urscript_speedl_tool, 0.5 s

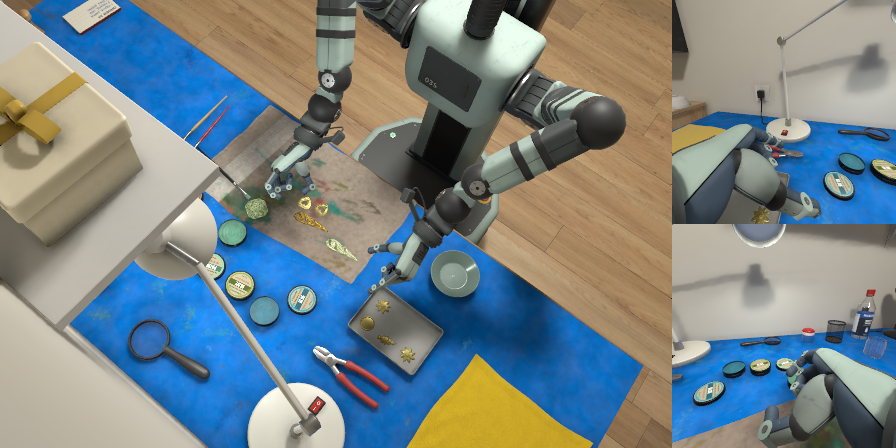R -20 1179 594, 15 65 -75, -96 -10 -28, 28, tips 13 11 90, 13 67 91, 5 37 62, -8 34 55. L 145 1154 427, -77 63 -4, 4 10 99, 52, tips 13 5 104, 12 -83 105, 5 -37 62, -8 -34 55. Camera 1291, 6 91 41, 100 -6 0

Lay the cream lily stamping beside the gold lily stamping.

halt
